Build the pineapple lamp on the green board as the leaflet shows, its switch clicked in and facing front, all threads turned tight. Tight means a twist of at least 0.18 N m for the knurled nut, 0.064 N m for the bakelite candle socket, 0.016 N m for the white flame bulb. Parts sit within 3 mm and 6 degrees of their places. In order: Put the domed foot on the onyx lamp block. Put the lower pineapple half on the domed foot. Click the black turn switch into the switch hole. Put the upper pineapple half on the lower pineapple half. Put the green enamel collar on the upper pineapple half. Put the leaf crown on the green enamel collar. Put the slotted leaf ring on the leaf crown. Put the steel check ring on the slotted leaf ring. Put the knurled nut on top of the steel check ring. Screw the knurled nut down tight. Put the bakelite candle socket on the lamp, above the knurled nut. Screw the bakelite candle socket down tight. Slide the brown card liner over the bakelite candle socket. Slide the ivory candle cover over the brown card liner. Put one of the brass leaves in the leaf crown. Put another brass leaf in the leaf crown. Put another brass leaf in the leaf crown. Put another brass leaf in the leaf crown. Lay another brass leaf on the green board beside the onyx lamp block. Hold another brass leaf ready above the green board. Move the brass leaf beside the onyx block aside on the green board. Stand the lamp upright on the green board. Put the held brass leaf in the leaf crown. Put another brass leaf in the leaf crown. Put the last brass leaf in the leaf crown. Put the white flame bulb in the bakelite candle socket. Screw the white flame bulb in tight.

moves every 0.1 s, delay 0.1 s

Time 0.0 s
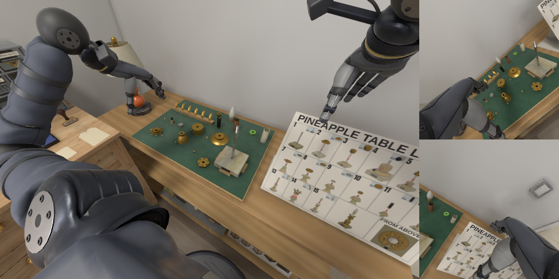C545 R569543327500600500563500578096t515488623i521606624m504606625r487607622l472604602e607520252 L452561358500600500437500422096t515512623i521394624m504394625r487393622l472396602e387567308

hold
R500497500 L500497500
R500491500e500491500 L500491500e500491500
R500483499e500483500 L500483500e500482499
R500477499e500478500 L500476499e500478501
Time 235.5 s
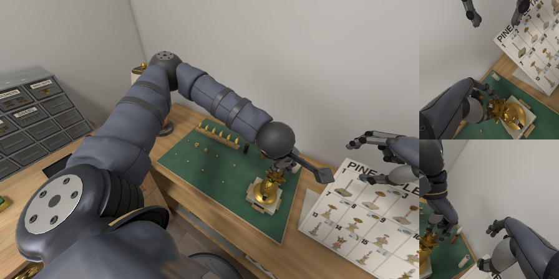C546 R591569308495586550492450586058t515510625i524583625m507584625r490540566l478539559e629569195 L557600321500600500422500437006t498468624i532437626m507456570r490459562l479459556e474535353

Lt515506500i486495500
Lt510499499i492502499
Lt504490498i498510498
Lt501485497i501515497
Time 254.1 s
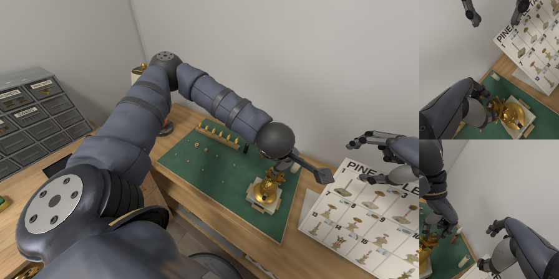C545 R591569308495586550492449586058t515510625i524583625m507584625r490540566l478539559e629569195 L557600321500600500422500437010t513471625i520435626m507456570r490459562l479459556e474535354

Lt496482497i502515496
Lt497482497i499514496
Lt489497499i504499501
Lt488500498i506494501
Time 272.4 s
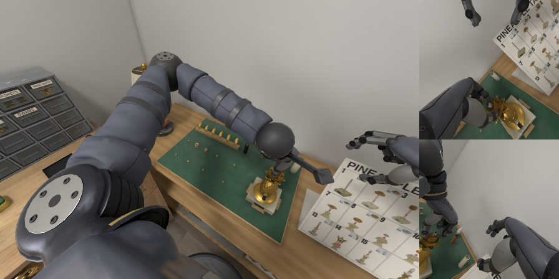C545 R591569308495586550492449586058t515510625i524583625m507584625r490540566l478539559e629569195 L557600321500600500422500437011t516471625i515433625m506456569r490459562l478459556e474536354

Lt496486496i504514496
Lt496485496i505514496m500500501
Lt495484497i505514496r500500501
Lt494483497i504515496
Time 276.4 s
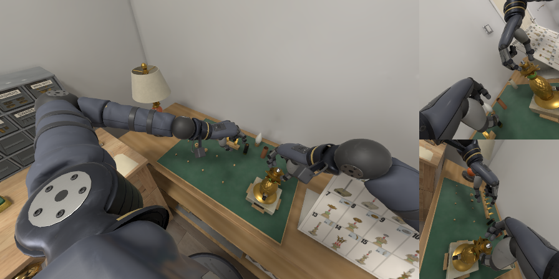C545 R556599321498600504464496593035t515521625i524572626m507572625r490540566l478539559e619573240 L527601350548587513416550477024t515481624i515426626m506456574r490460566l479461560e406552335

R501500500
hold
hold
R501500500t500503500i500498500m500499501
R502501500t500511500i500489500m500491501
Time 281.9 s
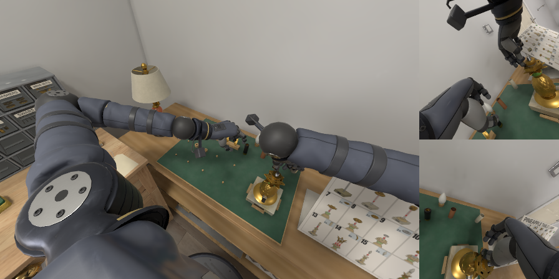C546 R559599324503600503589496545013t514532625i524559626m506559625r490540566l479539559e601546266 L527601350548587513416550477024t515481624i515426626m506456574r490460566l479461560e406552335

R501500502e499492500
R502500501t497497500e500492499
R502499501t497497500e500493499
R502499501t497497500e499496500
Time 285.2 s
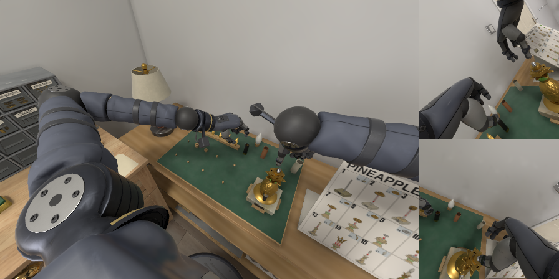C545 R560589325502600503577497564048t515515625i524578626m506579625r490540566l479539559e605533261 L531596357548587513416550477023t515480624i515427626m506456574r490460566l479461560e409549338

R495503492499467501500e521503476 L507487514
R495506493498468500500e520508478 L504491508
R496510495499472500500e516511482 L501496504
R498515497499477501500e512513486 L500499502
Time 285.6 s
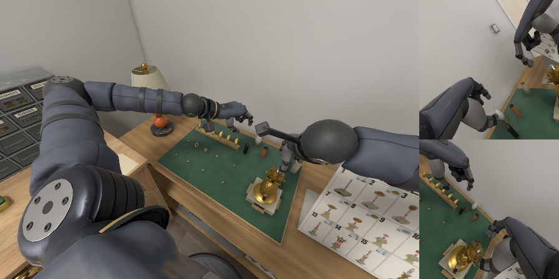C545 R557590322501600501538499592056t515511625i524582626m506582625r490540566l479539559e613535251 L534590363548587513416550477023t515479624i515427626m506456574r490460566l479461560e413545341

R499523499499487501500e508516493
R500529500e503517500
R500525500
R500516500
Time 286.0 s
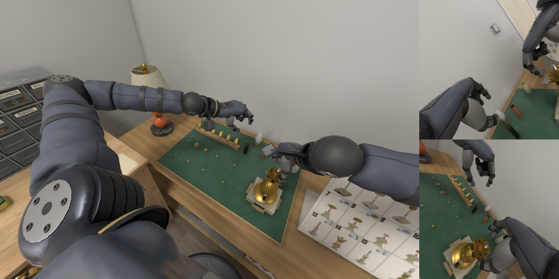C545 R556599321500600500517500599056t515511625i524582626m506582625r490540566l479539559e617541248 L534589364548587513416550477023t515479624i515427626m506456574r490460566l479461560e413545341

hold
hold
R500500500
hold
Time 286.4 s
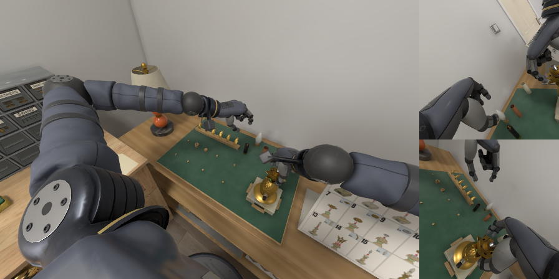C545 R556603321500600500518500598056t515511625i524582626m506582625r490540566l479539559e617543248 L534589364548587513416550477023t515479624i515427626m506456574r490460566l479461560e413545340

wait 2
R500499498t500509500i500492500m500492500
Rt500513500i500488500m500488500
Rt500508500i500492500m500492500
R500500499500499500500t501505499i500498499m500499499
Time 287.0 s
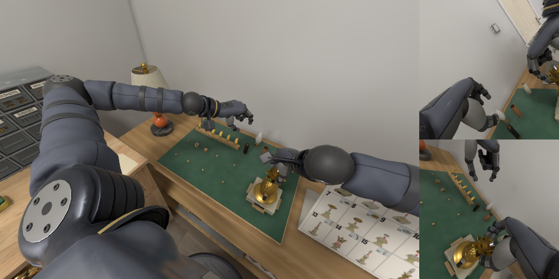C545 R556603321500600500518500598042t515518625i524575626m506575626r490540566l479539559e617543248 L534589364548587513416550477023t515479624i515427626m506456574r490460566l479461560e413545340

R500500498500495500500t501514497i499495499m500495498r500500497l500500498
R500500499500491500500t502524494i499490498m500490497
R500499499500489500500i499488498m499489497r500500497l501500497
R500499500501490500500t501525493i499484496m499486496r500500497
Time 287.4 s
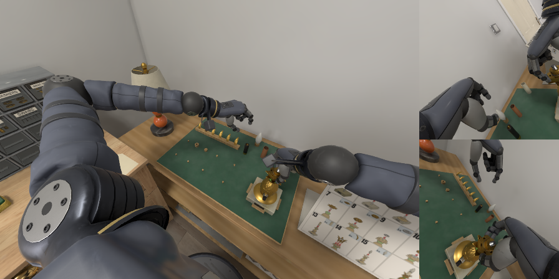C545 R557603321500600500509500600040t516521624i524576626m506575625r490540563l479540557e618544247 L534589364548587513416550477023t515479624i515427626m506456574r490460566l479461560e413545340

R499499500500497500500t499524493l501501498
R499499500500505500500r500500497l500500498
Rt497525493i499484497l500500498
Ri499485497r500501497l500500498
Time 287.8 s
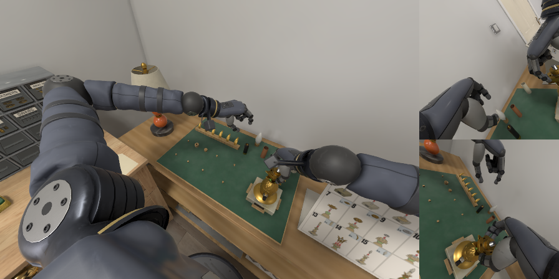C546 R557603321500600500508500600039t516520624i524575625m506574625r490540560l479540555e618544246 L534589364548587513416550477023t515479624i515427626m506456574r490460566l479461560e413545340

R500499499
R500499499500500500500r500501498l500501498
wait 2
R500499498500496500500r500501499l500501499
R500499498500493500500
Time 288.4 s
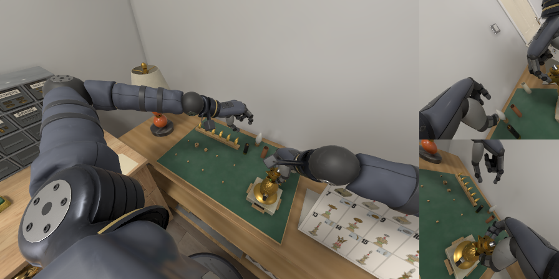C546 R557603321500600500509500600039t516520624i524575625m506574625r490541557l478541552e618544246 L534589364548587513416550477023t515479624i515427626m506456574r490460566l479461560e413545340

R500499498500491500500
R500499498500492500500t497525493r499501499
R499499499501501500500e500496500
R500499499500509500500
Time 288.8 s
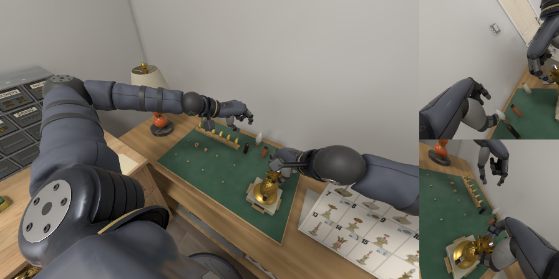C546 R557603320500600500498500600039t518520624i523575625m505574625r490542556l478542551e619544244 L534589364548587513416550477023t515479624i515427626m506456574r490460566l479461560e413545340

R500499499500508500500
hold
hold
Rt499519495i499489498m501490497
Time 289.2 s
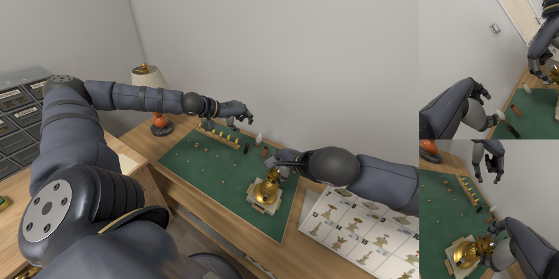C546 R556604320500600500508500600039t514520624i524575625m506574625r489543556l478542551e618543246 L534589364548587513416550477023t515479624i515427626m506456574r490460566l479461560e413545340

Rt499506499i500496499m500496499
Rt500499500i500501500m500501500
Rt500498500i500502500m499502500
Rt500498500i500502500m499502500
hold
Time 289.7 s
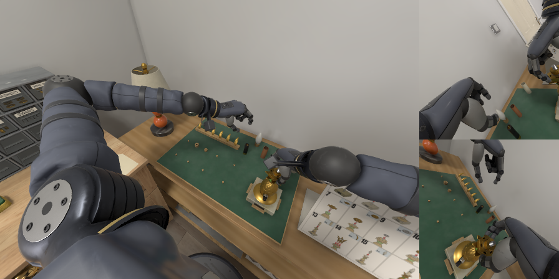C545 R557603321500600500508500600044t515518624i524577625m506577625r489543556l478542551e618543246 L534589364548587513416550477023t515479624i515427626m506456574r490460566l479461560e413545340

R500499499
R500496499501500500500
R500493499502500500500
R499492498502500500500
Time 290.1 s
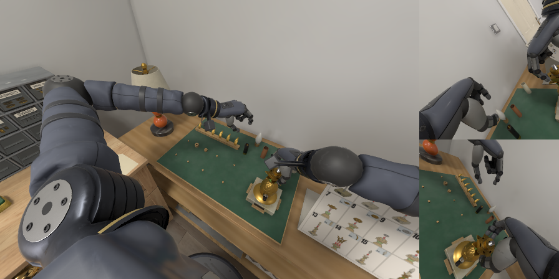C546 R557602320500600501508499600045t515517624i524578625m505578625r489543556l478542551e618543246 L534589364548587513416550477023t515479624i515427626m506456574r490460566l479461560e413545340

R500492498502500500500t500499500i500499500m501499500r500499502l500499501
Rr501497503l500500503
R500499500r500498506l500499504
Rr500499504l501497504
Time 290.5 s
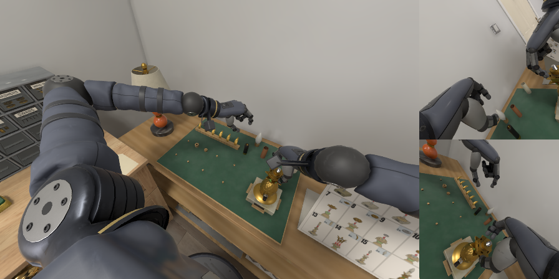C545 R557600320500600504508496600045t515517624i524577625m506577625r490540558l478541553e619542245 L534589364548587513416550477023t515479624i515427626m506456574r490460566l479461560e413545340

Rr500500503l501498505
Rr500500502
Rr500500502
Rt500504500i500496500m500496500r500500504l500500502
R499500501t500512500i500488500m500488500
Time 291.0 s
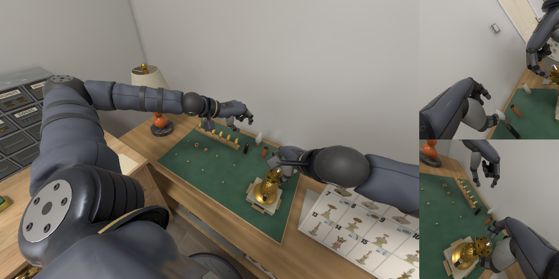C545 R557600320500600503508497600045t515517624i524577625m506577625r490540563l478539558e619542245 L534589364548587513416550477023t515479624i515427626m506456574r490460566l479461560e413545340

Ri500488500m500488500
Rt500510500m500493500
Rt501504499i499498499m500498499r500500499l501500499
Rt502513496i499495498m500494497r500500497l501500497
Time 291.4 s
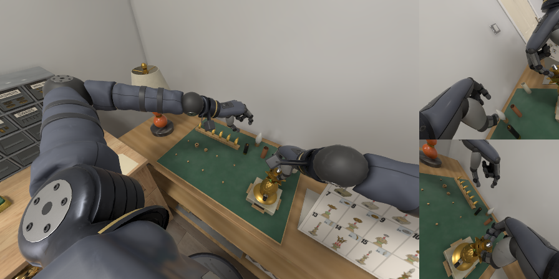C546 R556600320500600503508497600023t515528624i524565625m506567626r490540566l478539560e619542245 L534589364548587513416550477023t515479624i515427626m506456574r490460566l479461560e413545340

Rt502517494i498493498m500491496
R499500500i499493498r500500497l501500497
Rt501517495i499490498m499488496r500500497l501501497
Rr500500497
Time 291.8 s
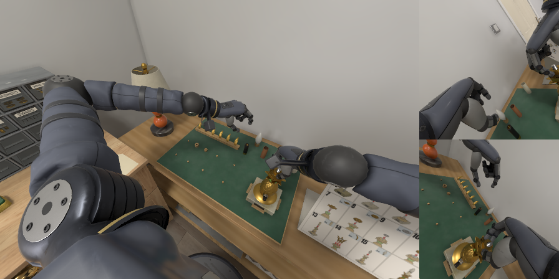C545 R556600320500600503508497600020t515530623i523565625m506567625r490540563l479539557e619542245 L534589364548587513416550477023t515479624i515427626m506456574r490460566l479461560e413545340

R500500500500501500500r500500497l500500498
R500500499500506499500t502518494m500489496r500501497l500500498
R500500499500512499500
R500500500500514500500t502519494i498491497m500488496r500501498l500501498
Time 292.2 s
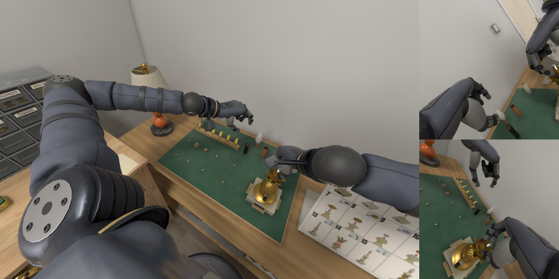C545 R556600320501600504511496599019t514530624i524563625m506566625r490540559l479540554e618542246 L534589364548587513416550477023t515479624i515427626m506456574r490460566l479461560e413545340

R500500499500513500500t504522493i498490497m500487495r500501498
R501500499500508500500t505524491i498490496m500485494
Rt507524491r499501499l500501499
Rt507522492i498491497m499485494r499501499
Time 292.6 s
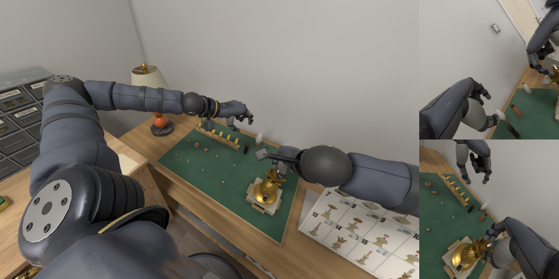C546 R556600320501600504528496596019t512530623i524562625m507567626r490541557l479541552e616542249 L534589364548587513416550477023t515479624i515427626m506456574r490460566l479461560e413545340

Ri498492497
R501500499500502500500t507521493m498486494r500502499
R500500500500505500500
R499500500500508500500
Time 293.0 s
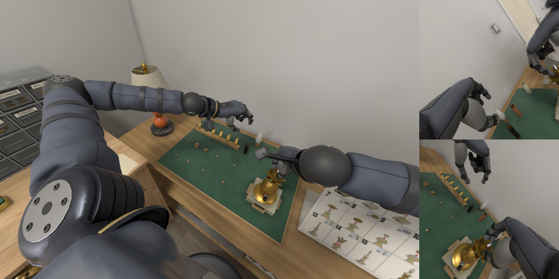C546 R556600320501600504530496595019t512531623i524562624m506567626r490543556l478542551e616542250 L534589364548587513416550477023t515479624i515427626m506456574r490460566l479461560e413545340

R499500500500511500500e492496510
R499500500499511500500t509522492m500485493
R499500500
R499500500500502500500
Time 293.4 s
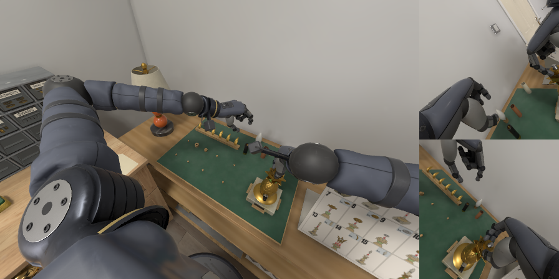C546 R555600321502600503542497591018t513531623i524561624m506567625r490543556l478542551e613541253 L534589364548587513416550477023t515479624i515427626m506456574r490460566l479461560e413545340

Rt504523491i499492497m499482493
R501499498t500523491i499491497m499481492
Rt499517494i499493498m500485495
Rt500506498i499498499m500495498
Rt500499500i500502500m500501500
Rt500498500i500503500m500502500
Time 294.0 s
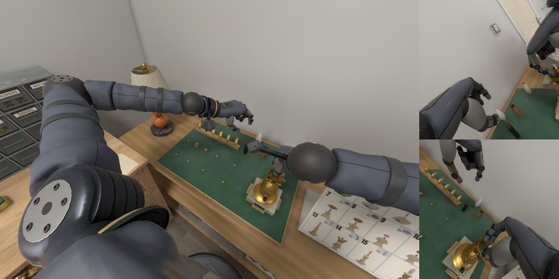C546 R555600321502600503543496590015t519534623i524559624m506567625r490543556l478542551e612541254 L534589364548587513416550477023t515479624i515427626m506456574r490460566l479461560e413545340

Rt500497500i500504500m500502499
Rt500496500i500504500m500503499
Rt498490501i500509501m500506500r500498504l500499501
R500500500t497491501i500509501r500499503l501498505
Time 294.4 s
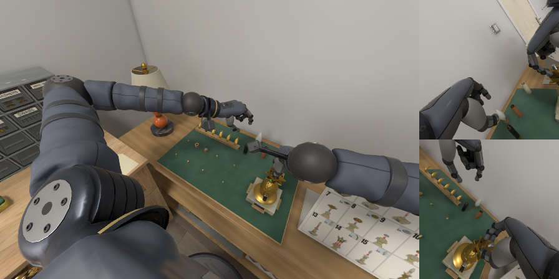C545 R555600321502600503543496590022t519530623i524564624m506571625r490543556l478542551e612541254 L534589364548587513416550477023t515479624i515427626m506456574r490460566l479461560e413545340

Rt497493501m500501500r500498507l500499504
Ri500503501m500499500r500499504l500499503
Rt499498500r500500504l500500502
Rt499499500r500500502
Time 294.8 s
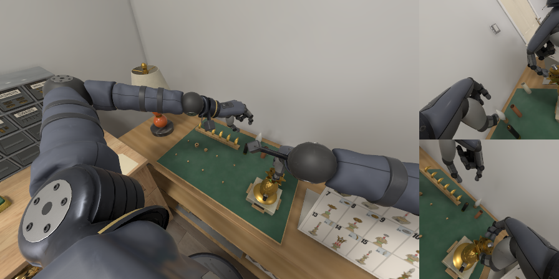C545 R555600321502600503543496590038t516521624i524573625m506574625r490541562l478540555e612541254 L534589364548587513416550477023t515479624i515427626m506456574r490460566l479461560e413545340

Rr500500502l501500502
Rr500500502
Rr500500502l500500502
Rr500499501
Rr500499501l500500501
Rt500504500i500495500m500496500
R503500499t500512500i500487500m500488500
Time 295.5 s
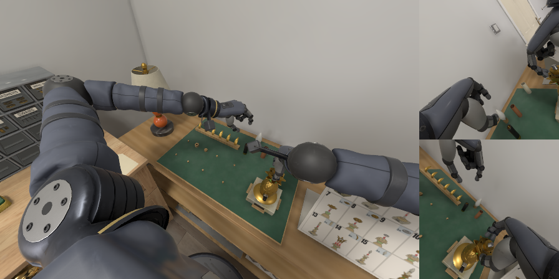C545 R555600321502600503543496590038t515520624i524574626m506574625r490540566l478539559e612541254 L534589364548587513416550477023t515479624i515427626m506456574r490460566l479461560e413545340

R505500498m500488500
Rt500506500i500493500m500495500
R501500498t499500500i499497499
Rt500511496i498492497m500493496r500500498l501500499
Rt502523492i498486495m499487494r500500497l501500497
Rt503530488i497483494m499484493r500500497
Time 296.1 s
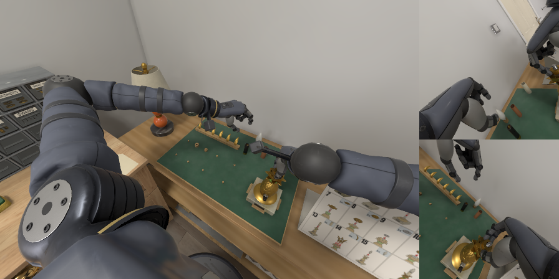C546 R557600320502600503543496590021t515529624i524564626m506566626r490540566l479539559e613541253 L534589364548587513416550477023t515479624i515427626m506456574r490460566l479461560e413545340

R501500498500502500500r500500497l501500498
R501500498500508500500i497483494m500484494r500500497l500500498
R501499498500515500500r500500497l500500498
R500500499500519500500m500484493r500500497l500500498
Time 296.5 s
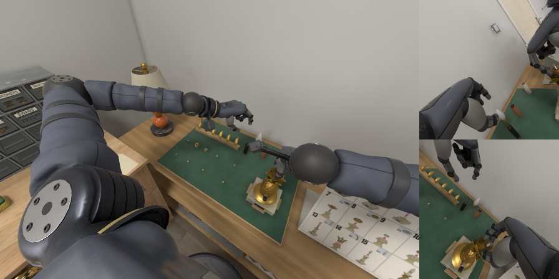C546 R556600320502600503547496588019t515531624i524563626m506566625r490540562l479540556e613542254 L534589364548587513416550477023t515479624i515427626m506456574r490460566l479461560e413545340

R500500499500519500500m499483493r500500497l500501498
R501500498499515500500e488498512
R501500497499510500500t507527489r500501498l500501498
R501500497500507499500t509526490i496486495
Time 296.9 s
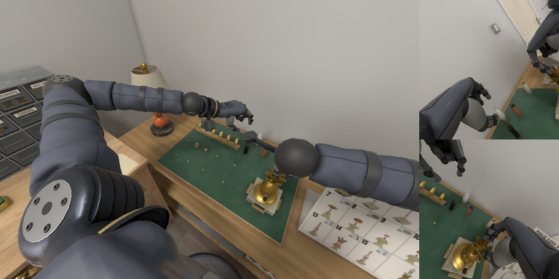C546 R556600320502600503567497574018t511531624i525561625m507567626r490540558l479540553e608542259 L534589364548587513416550477023t515479624i515427626m506456574r490460566l479461560e413545340

R501500497500507500500
R500500497500507500500t510525490r499501499l500501499
R500500497499508500500t511525491m499483493
R500500497499508500500t511524491i496487496r500501499
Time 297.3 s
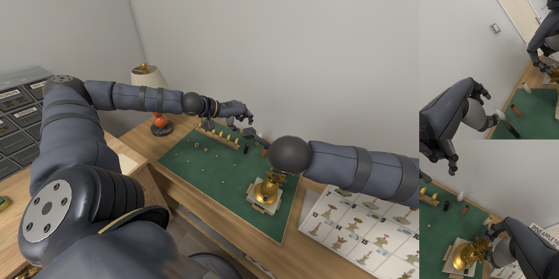C546 R556600320503600503574496567018t511531623i525561625m507567626r490541557l478541552e606542261 L534589364548587513416550477023t515479624i515427626m506456574r490460566l479461560e413545340

R500500497500507500500r500502499
R500500497500507500500
R501501497499508500500t503521492i498490496
R500501497499507500500t496516494m499484493e494497505
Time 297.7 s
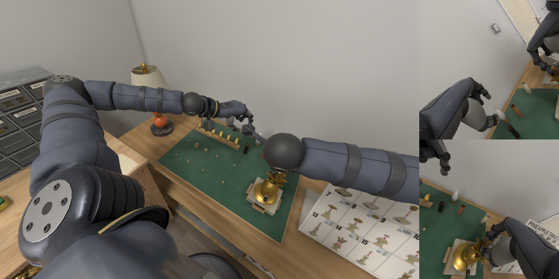C546 R556600320503600503579496561013t521534623i523558625m507566626r490542556l478542551e604542263 L534589364548587513416550477023t515479624i515427626m506456574r490460566l479461560e413545340

R500501497499508500500t493511496i500494497m499490496e493492505
R499501496500512500500t492508497i500494498m499491497e488483507
R499501496500515500500t493507498m500493498e485481508
R500501497499511500500t492504499i499495499m500493498e490487505
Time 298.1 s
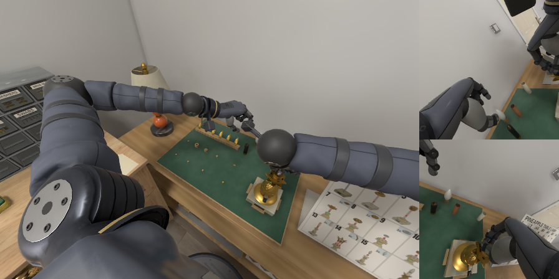C546 R556600320503600502588496548000t525545620i523554623m506559623r490543556l478542551e600539266 L534590364548587513416550477023t515479624i515427626m506456574r490460566l479461560e413545340

R500501497t493501500i499496499m500495499
Rt492499501i499497500m500497500
Rt492496502i500498500
R500502497500500500500t492494502i500499500m500500501r500500501l501500501
